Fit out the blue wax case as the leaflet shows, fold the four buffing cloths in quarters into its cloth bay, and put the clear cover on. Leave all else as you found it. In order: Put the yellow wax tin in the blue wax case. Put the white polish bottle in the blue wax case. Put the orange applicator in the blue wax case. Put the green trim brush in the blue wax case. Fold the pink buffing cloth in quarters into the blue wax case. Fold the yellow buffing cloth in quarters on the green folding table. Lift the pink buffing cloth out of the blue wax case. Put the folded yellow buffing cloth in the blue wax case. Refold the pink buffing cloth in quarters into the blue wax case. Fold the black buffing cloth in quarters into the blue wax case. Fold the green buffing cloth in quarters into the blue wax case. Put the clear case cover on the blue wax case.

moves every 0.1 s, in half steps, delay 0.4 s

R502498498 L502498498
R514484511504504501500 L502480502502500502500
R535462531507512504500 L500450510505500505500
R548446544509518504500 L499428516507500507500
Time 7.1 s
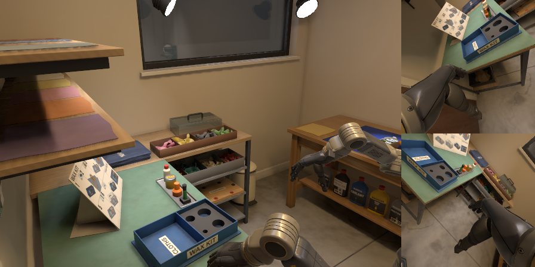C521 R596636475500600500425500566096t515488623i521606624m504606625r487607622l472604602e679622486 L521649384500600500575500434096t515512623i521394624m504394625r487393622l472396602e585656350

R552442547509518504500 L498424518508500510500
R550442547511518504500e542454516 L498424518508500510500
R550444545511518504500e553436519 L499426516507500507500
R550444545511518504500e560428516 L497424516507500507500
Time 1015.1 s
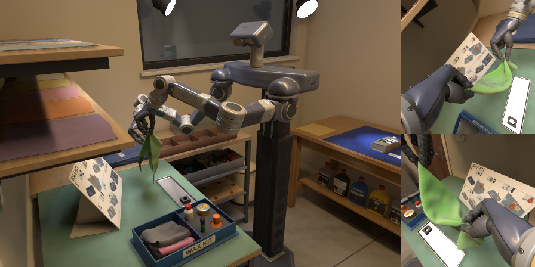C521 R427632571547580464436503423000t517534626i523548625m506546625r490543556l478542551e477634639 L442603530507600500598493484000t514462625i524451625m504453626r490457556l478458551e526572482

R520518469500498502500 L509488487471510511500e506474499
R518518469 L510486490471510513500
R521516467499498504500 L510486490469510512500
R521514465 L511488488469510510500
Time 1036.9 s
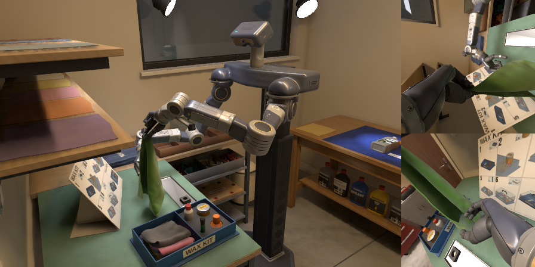C521 R441656538572542445435513425032t515523624i524570625m506571625r490540567l478539560e488645624 L443602516430571492512500401000t514462625i524451625m504453626r490457556l478458551e548586465

R516506491
R509502496
hold
hold
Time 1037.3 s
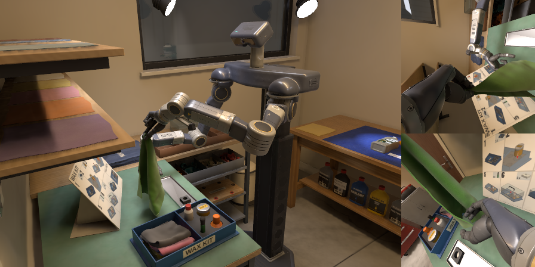C521 R446659534572542445435513425032t515523624i524570625m506571625r490540567l478539560e491647623 L443602516430571492512500401000t514462625i524451625m504453626r490457556l478458551e548586465

hold
hold
hold
R500498502
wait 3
Rt500504500i500496500m500495500
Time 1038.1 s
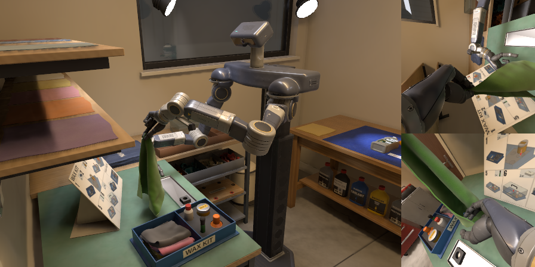C521 R447659533572542445435513425032t515523624i524570625m506571625r490540567l478539560e492647623 L443602516430571492512500401000t514462625i524451625m504453626r490457556l478458551e548586465

hold
Rt500504500i500496500m500495500
Rt500504500i500496500m500495500
Ri500496500m500495500
Rt500503500i500495500m500495500
Rt500503500i500495500m500495500
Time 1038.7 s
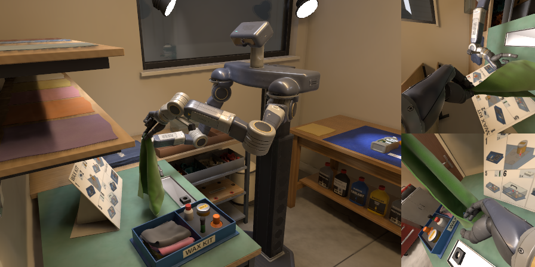C521 R446659534572542445435513425025t515526624i524567625m506566625r490540567l478539560e492647623 L443602516430571492512500401000t514462625i524451625m504453626r490457556l478458551e548586465

Rt499503500i500495500m500495500
Rt499504500i500495500m500495500
Rt500504500i500495500m500495500
Rt500504500i500495500m500495500
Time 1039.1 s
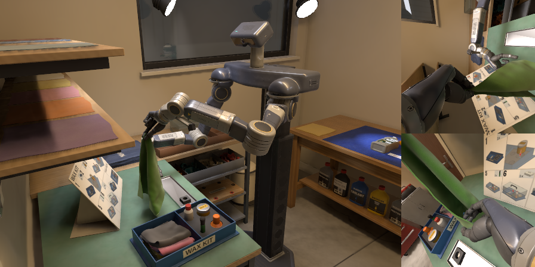C521 R446659534572542445435513425015t516530624i524561625m506560625r490540567l478539560e492647623 L443602516430571492512500401000t514462625i524451625m504453626r490457556l478458551e548586465

Rt500504500i500495500m500495500
Rt500504500i500495500
Rt500504500i500494499m500495500
Rt500505500i500494499m500495500
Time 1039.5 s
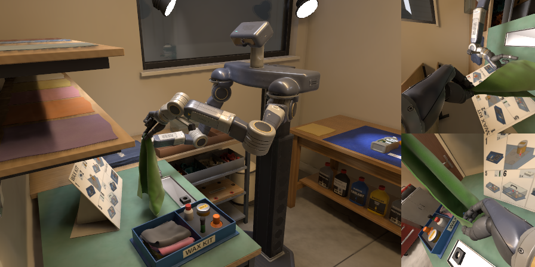C521 R446659534572542445435513425006t515534624i524556626m506554625r490540567l478539560e492647623 L443602516430571492512500401000t514462625i524451625m504453626r490457556l478458551e548586465

Rt500506500
Rt500507498i499497499m499496498r500500499l501500499
Rt501514496i498494498m499492496r500500497l501501498
Rt502520493i497491497m498489494l501500497
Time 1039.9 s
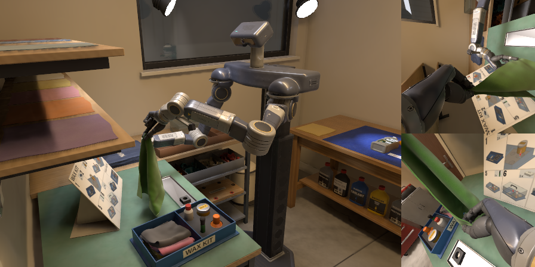C521 R446659534572542445435513425000t515536625i525550626m507550627r490540567l478539560e492647623 L443602516430571492512500401000t514462625i524451625m504453626r490457556l478458551e548586465

Rr500500497
Rr500500497l500500497
Rr500500497
Rt501519493r500500497l501501498
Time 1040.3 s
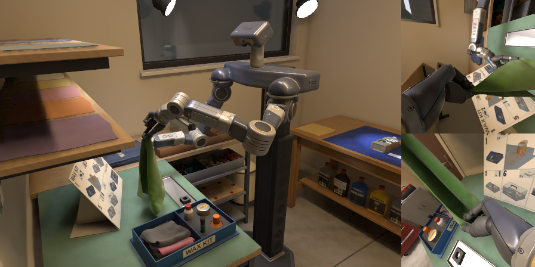C521 R446659534572542445435513425000t515536626i524549625m507550627r490540565l479539559e492647623 L443602516430571492512500401000t514462625i524451625m504453626r490457556l478458551e548586465

Rr500500497l501501498
Rl500501498
Rr500501497l500500498
Rl500500498
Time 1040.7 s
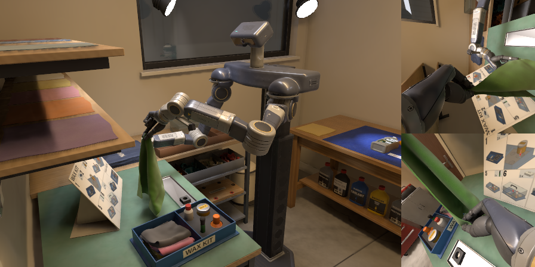C521 R446659534572542445435513425000t516537625i525549625m505548626r490540561l479539555e492647623 L443602516430571492512500401000t514462625i524451625m504453626r490457556l478458551e548586465

R501496504502500500500l500501498 L504498501502498500500
R500494510504502503500r499501499 L506498501504494499500
R499490516505502507500 L510496502507488497500
R498486522507502507500r499501499 L512496502509482496500
R497482526509502508500r500501499 L514496503509478494500e516482491
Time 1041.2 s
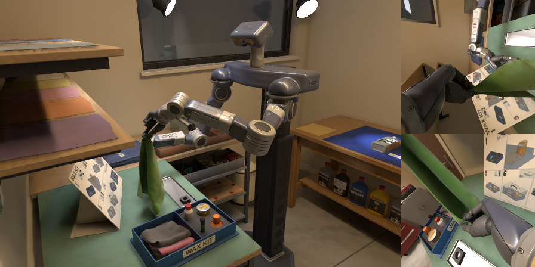C521 R446659534572543445435513425000t516538625i525549625m505548626r491541557l479541552e492647623 L443602516430571492513501401000t514462625i524451625m504453626r490457556l478458551e548586465

R497482526508502510500 L514496503511476494500e514480493
R497480526508502510500r500501499 L514494503511476494500e514478493
R497478526508502510500 L514494501511478494500
R495478524508502510500 L514494501511478494500
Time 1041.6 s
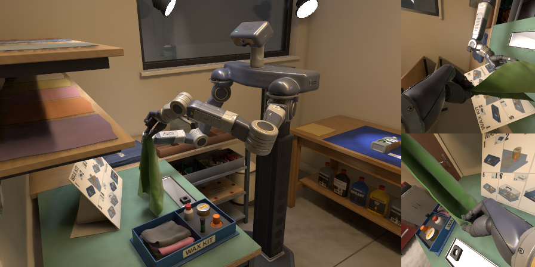C521 R445657538569549446433513427000t516538625i525549625m505548626r490542556l478541551e492647625 L445602516434574488525506403000t514462625i524451625m504453626r490457556l478458551e550584464

R495478524508500510500 L514494503511478494500
R498478522508500510500 L514496503511478494500
R498476522508502510500 L514496503511478494500
R498476522509502508500 L514496501511476496500
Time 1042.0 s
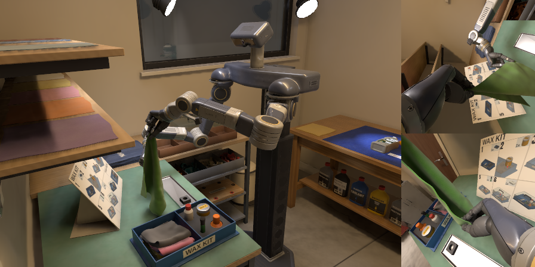C521 R444653544564557448431513429000t516538625i525549625m505548626r490543556l478541551e492648627 L448601516440578483542513410000t514462625i524451625m504453626r490457556l478458551e553579462

R498476522509502508500 L514496501511476496500e508472500
R498476520508502510500 L514496501511478494500
R498476520508502510500 L512498502511478494500
R498476518508502510500 L512500500511476494500
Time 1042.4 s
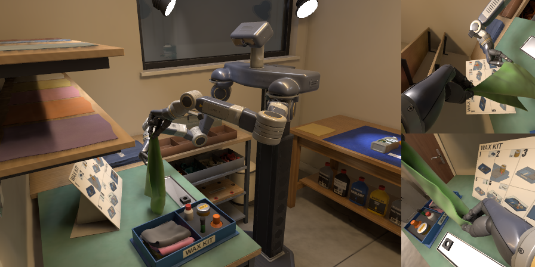C521 R443648548559564451429512431000t516538625i525549625m505548626r490543556l478541551e491647628 L451601516446582480557518420000t514462625i524451625m504453626r490457556l478458551e555575462

R498476518508502510500 L514500503511476494500
R498478518509502508500 L514500501511478494500
R498478518508502510500e486486511 L514500501511478494500
R499478516508502510500 L514502501511476494500
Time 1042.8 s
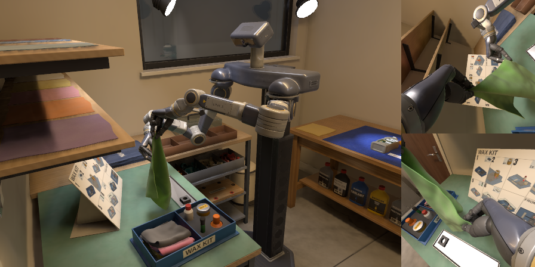C521 R441644553553571454427511433000t516538625i525549625m505548626r490543556l478541551e489646630 L453601516453586479571522433000t514462625i524451625m504453626r490457556l478458551e557570462

R499478516508502510500 L514504503511476494500
R501478515508502510500 L512504502511478494500
R501480515509502508500 L512504500511478494500e495492503
R500480512509502508500 L514506501511478494500e495488505
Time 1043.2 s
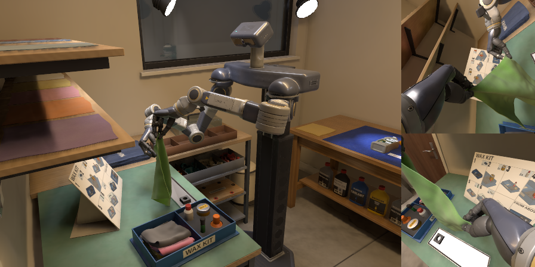C521 R440639557547578458425511435000t516538625i525549625m505548626r490543556l478541551e487643632 L456601516461590479582524448000t514462625i524451625m504453626r490457556l478458551e557567462

R500480512508502510500 L514508501509476494500
R502480513508502510500 L514508501511476494500
R502480513508502510500 L514510501511478494500
R502482513508502510500 L515512499511478494500
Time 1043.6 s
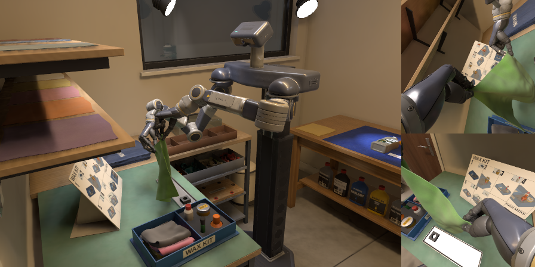C521 R440635560541583463423510437000t516538625i525549625m505548626r490543556l478541551e484641633 L459603516469593481591523465000t514462625i524451625m504453626r490457556l478458551e556565463

R502482511508502510500 L513512498509478494500
R502482509508502510500 L512512500511478494500
R502482509509502508500 L514512501511476494500
R502484509509502508500 L515514499511476494500
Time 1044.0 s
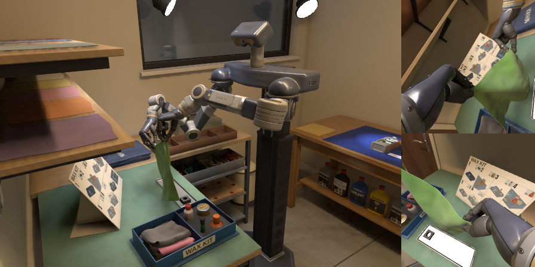C521 R439631563533589468421507439000t516538625i525549625m505548626r490543556l478541551e482640634 L462606516477596485597521486000t514462625i524451625m504453626r490457556l478458551e555565463

R503484507508502510500 L514514501511478494500e493498503
R503484505508502510500 L514516501511478494500
R505482505508502510500 L515514499509478494500
R505482505508502510500 L515514499509478494500
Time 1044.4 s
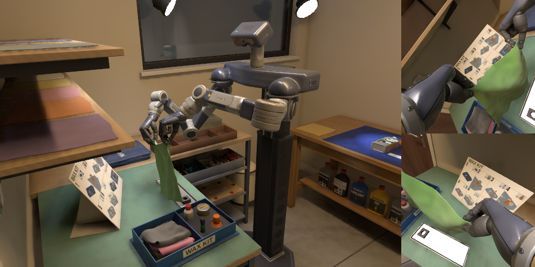C521 R439628565528592473420506440000t516538625i525549625m505548626r490543556l478541551e479637635 L464609516483598489598518503000t514461625i524451625m504453626r490457556l478458551e553566464

R505484503508502510500 L514516501511476494500
R505482503508502510500 L512516500511476494500
R505482503509502508500 L513516498511478494500
R506482501509502508500 L515516499511478494500e496502501
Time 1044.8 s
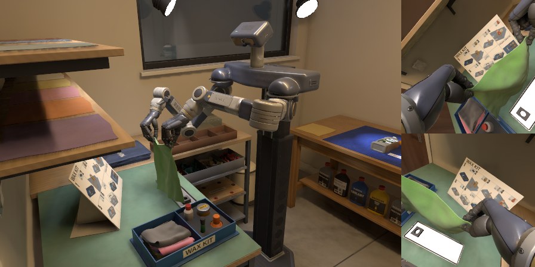C521 R439625566519596479418504442000t516538625i525549625m505548626r490543556l478541551e476635635 L467613516489599496597511523000t514461625i524451625m504453626r490457556l478458551e551566465

R506482499508502510500 L515516499511476494500
R506482499508502510500 L512512500509480494500
R506486499507500507500 L510510500507484495500
R506492499504500503500 L508506500504490499500
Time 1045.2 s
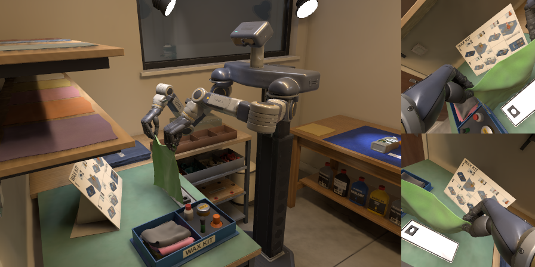C521 R439622567513598484417502444000t516538625i525549625m505548626r490543556l478541551e473631635 L470616516493600502592505538000t514461625i524451625m504453626r490457556l478458551e550568465

hold
hold
hold
hold
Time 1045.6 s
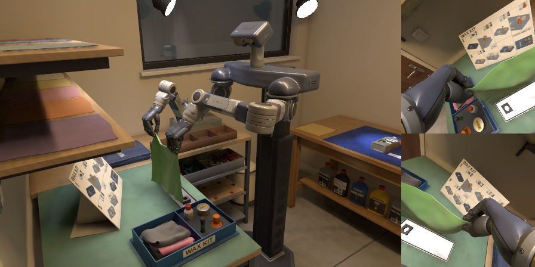C521 R440619567508599489417501444000t516538625i525549625m505548626r490543556l478541551e470629634 L472619516496600507587500549000t514461625i524451625m504453626r490457556l478458551e549569465

hold
hold
hold
hold
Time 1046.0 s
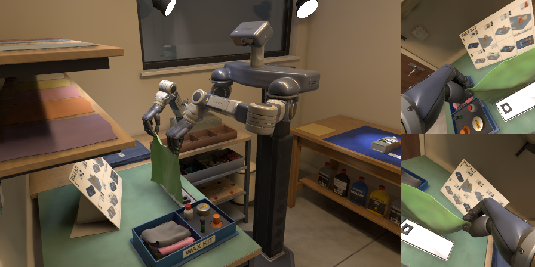C521 R440619567508599489417501444000t516538625i525549625m505548626r490543556l478541551e470629634 L472619516496600507587500549000t514461625i524451625m504453626r490457556l478458551e549569465

hold
hold
hold
hold
R502498500
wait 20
R500504500 L496502497
R496510497 L491506492
R491516494 L487510491
R489520492e507506505 L485512491
R489522492 L486514489
R489520494 L486514489
R489518492 L485514491
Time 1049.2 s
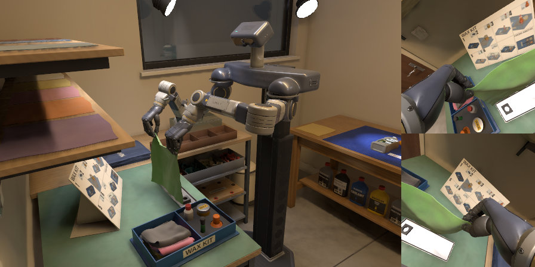C521 R439620566509599489417501444000t516538625i525549625m505548626r490543556l478541551e471630634 L470620515496600507587500549000t514461625i524451625m504453626r490457556l478458551e548570465

R487516491 L487514491
R486514489 L487516491
R484512489 L487518491e496508501
R480510486 L487516491e496506501
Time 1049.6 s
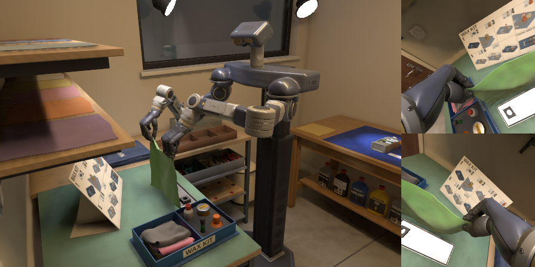C521 R436625564509599489417501444000t516538625i525549625m505548626r490543556l478541551e472631635 L466623513496600507587500549000t514461625i524451625m504453626r490457556l478458551e547572466

R478508488 L485514491e496508501
R480508488 L485514491e496510501
R480508486500500502500 L486514489e496510501
R482508486 L486512489
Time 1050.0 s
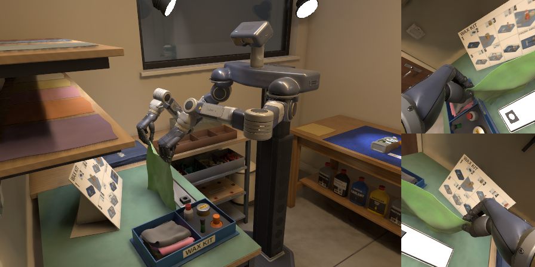C521 R432629562509599489417501444000t516538625i525549625m505548626r490543556l478541551e472631633 L463627511496600507587500549000t514461625i524451625m504453626r490457556l478458551e546574466

R486510489 L486514489
R485512491 L487516491
R484514491 L485514491
R484516489 L485514491
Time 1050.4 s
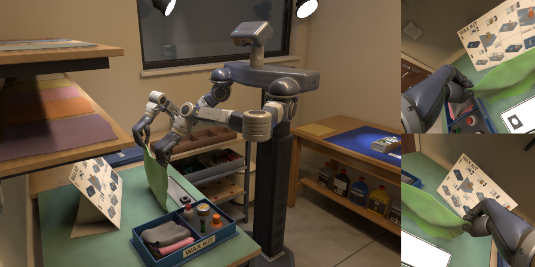C521 R427631559508599489417501444000t516538625i525549625m505548626r490543556l478541551e471630632 L459630508496600508587500549000t514461625i524451625m504453626r490457556l478458551e545576466

R486516489 L487514491
R489512494 L491512494
R495506497 L495508497
R498502498 L498504498
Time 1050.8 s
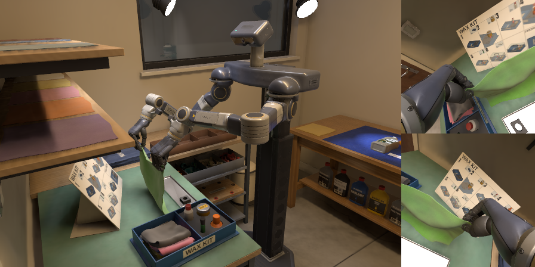C521 R423634556508599489417501444000t516538625i525549625m505548626r490543556l478541551e471631631 L455633506496600508587500549000t514461625i524451625m504453626r490457556l478458551e544579467

hold
hold
hold
hold
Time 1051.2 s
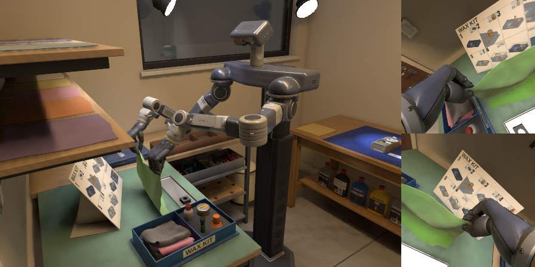C521 R421636555508599489417501444000t516538625i525549625m505548626r490543556l478541551e471631630 L453636505496600507587500549000t514461625i524451625m504453626r490457556l478458551e543580468

hold
hold
R500498500 L500498500
R496498497 L498498498
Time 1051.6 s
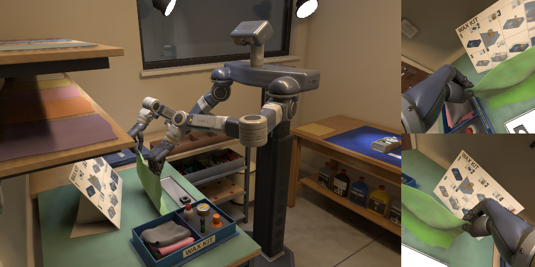C521 R421636555508599489417500444000t516538625i525549625m505548626r490543556l478541551e471631630 L453636505496600507587500549000t514461625i524451625m504453626r490457556l478458551e543580468

R493498493 L498500498
R491498492 L498500498
R491496492 L496500497
R491496492 L496500497
R489498492 L496500497
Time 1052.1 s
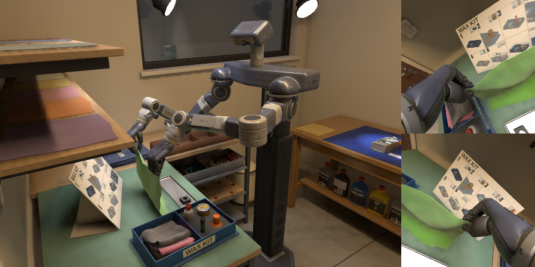C521 R419636554508599489417500444000t516538625i525549625m505548626r490543556l478541551e471630629 L452636504496600508587500549000t514461625i524451625m504453626r490457556l478458551e543580468

R489498492 L496500497
R489496492 L498500498
R491496492
R495498495 L500498498
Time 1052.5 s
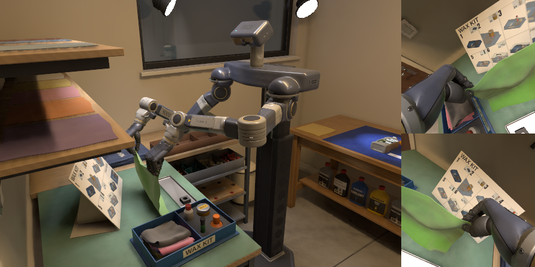C521 R417636552508599489417501444000t516538625i525549625m505548626r490543556l478541551e469628628 L451636504496600507587500549000t514461625i524451625m504453626r490457556l478458551e542581468

R498498498
hold
R502498500
hold
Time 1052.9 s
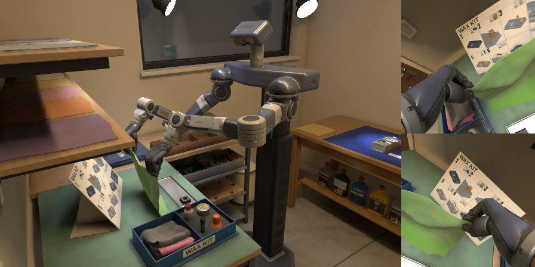C521 R414636550508599489417501444000t516538625i525549625m505548626r490543556l478541551e468627627 L450637503496600507587500549000t514461625i524451625m504453626r490457556l478458551e542581468

hold
R504496501
R506490501 L504494501
R507484504 L504492501
R507482504 L504492501e498492500
R507482504 L505492503e497488504
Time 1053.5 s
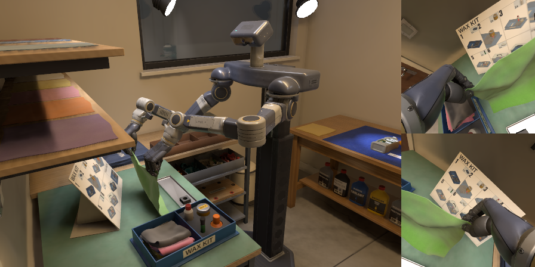C521 R414636550508599489417500444000t516538625i525549625m505548626r490543556l478541551e467627627 L450637503496600507587500549000t514461625i524451625m504453626r490457556l478458551e542581468

R507484504 L505490503e500494500
R507482504 L504492501
R507482504 L504494501
R507488504 L504494501
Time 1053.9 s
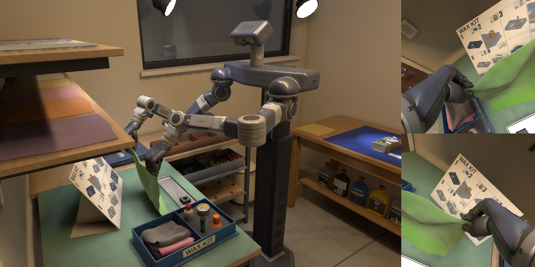C521 R415632551508599489417500444000t516538625i525549625m505548626r490543556l478541551e466626627 L451635503496600507587500549000t514461625i524451625m504453626r490457556l478458551e542579468

R506492501
hold
R502498500
hold
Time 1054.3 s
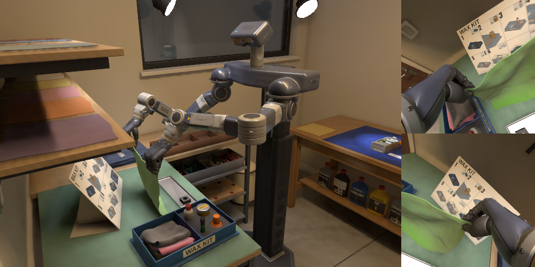C521 R416629551508599489417500444000t516538625i525549625m505548626r490543556l478541551e466625627 L451634503496600507587500549000t514461625i524451625m504453626r490457556l478458551e542579468

hold
hold
hold
hold
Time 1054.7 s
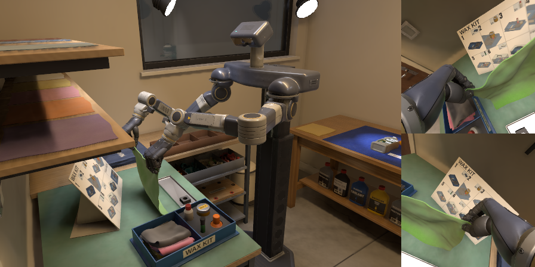C521 R417629551508599489417500444000t516538625i525549625m505548626r490543556l478541551e465625627 L451634503496600507587500549000t514461625i524451625m504453626r490457556l478458551e543579468

hold
hold
hold
hold
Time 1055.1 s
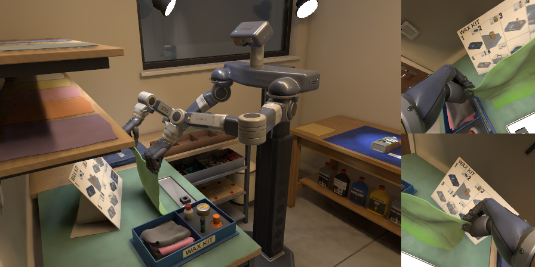C521 R416629552508599489417500444000t516538625i525549625m505548626r490543556l478541551e465625627 L451634503496600507587500549000t514461625i524451625m504453626r490457556l478458551e543579468

R505492503 L505490503
R511486506e493492507 L507482504
R515480509 L509476504
R516476511 L511474504
R516472511 L511470504
R518474512 L511470504e502478500
R520476512 L513470505e504480499
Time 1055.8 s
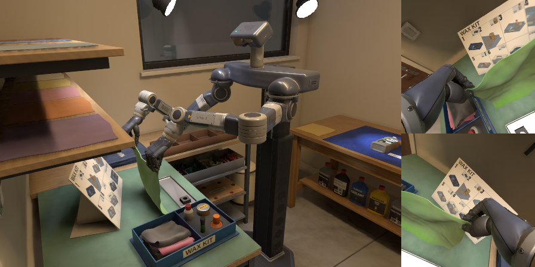C521 R418627553508599489417500444000t516538625i525549625m505548626r490543556l478541551e465624628 L452631504495600507587500549000t514461625i524451625m504453626r490457556l478458551e543577468

R522480514 L515472507e504486499
R524484515 L518476510
R526488515 L524480513
R527494518 L526488513
